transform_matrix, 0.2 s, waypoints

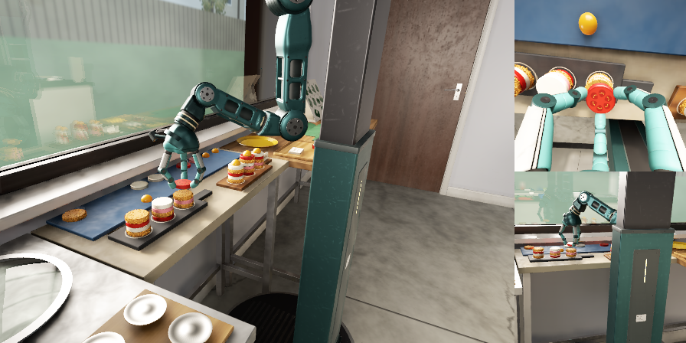R 265 220 85, 0 0 -100, -37 -93 0, 45, tips 0 -31 152, 27 16 152, -26 15 152. Base. Camera -292 851 426, 43 -83 -35, -88 -47 4
matrix: 0.928 -0.372 0.000 0.265 -0.372 -0.928 -0.004 0.220 0.001 0.004 -1.000 0.085; gripper: 0.045; thumb: 0.000 -0.031 0.152; index: 0.027 0.016 0.152; middle: -0.026 0.015 0.152
base: 0.000 0.000 0.000

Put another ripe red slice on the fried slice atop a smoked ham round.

matrix: 0.928 -0.373 -0.005 0.263 -0.373 -0.928 -0.002 0.220 -0.004 0.004 -1.000 0.065; gripper: 0.030; thumb: 0.000 -0.026 0.151; index: 0.019 0.011 0.150; middle: -0.020 0.012 0.150
